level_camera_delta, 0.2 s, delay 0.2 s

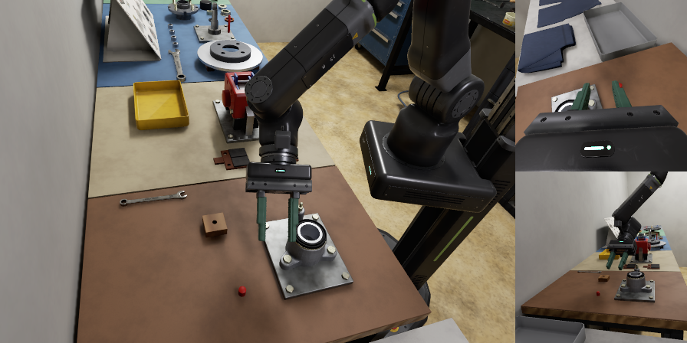R 82 472 344, 3 58 -81, -100 0 -4, 40. Camera 580, 7 69 72, 99 -10 0

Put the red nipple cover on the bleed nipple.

R448541465503498501500
